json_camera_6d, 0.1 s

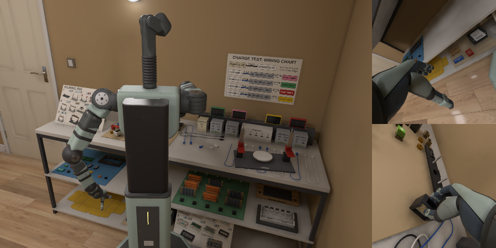R -72 9 1949, -4 91 40, -44 -38 82, 19, tips 12 23 104, 20 54 105, 6 55 105, -8 34 49. L -495 477 1593, -2 91 41, 2 41 -91, 81, tips 13 10 103, 18 -89 104, 3 -90 105, -11 -90 102. Base. Camera 1620, 3 -92 -40
{"right": {"position": [-0.072, 0.009, 1.949], "rotation": [-0.899, 0.142, -0.414, -0.435, -0.381, 0.816], "gripper": 0.019, "thumb": [0.012, 0.023, 0.104], "index": [0.020, 0.054, 0.105], "middle": [0.006, 0.055, 0.105], "ring": [-0.008, 0.034, 0.049]}, "left": {"position": [-0.495, 0.477, 1.593], "rotation": [1.000, 0.004, 0.029, 0.025, 0.412, -0.911], "gripper": 0.081, "thumb": [0.013, 0.010, 0.103], "index": [0.018, -0.089, 0.104], "middle": [0.003, -0.090, 0.105], "ring": [-0.011, -0.090, 0.102]}, "base": [0.000, 0.000, 0.000]}

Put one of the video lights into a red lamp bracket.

{"right": {"position": [-0.057, 0.000, 1.934], "rotation": [-0.892, 0.149, -0.427, -0.451, -0.378, 0.809], "gripper": 0.004, "thumb": [0.014, 0.042, 0.097], "index": [0.018, 0.042, 0.102], "middle": [0.005, 0.046, 0.101], "ring": [-0.008, 0.034, 0.048]}, "left": {"position": [-0.495, 0.476, 1.593], "rotation": [1.000, 0.004, 0.029, 0.025, 0.413, -0.910], "gripper": 0.081, "thumb": [0.013, 0.010, 0.103], "index": [0.018, -0.089, 0.104], "middle": [0.003, -0.089, 0.105], "ring": [-0.011, -0.090, 0.102]}, "base": [0.000, 0.000, 0.000]}
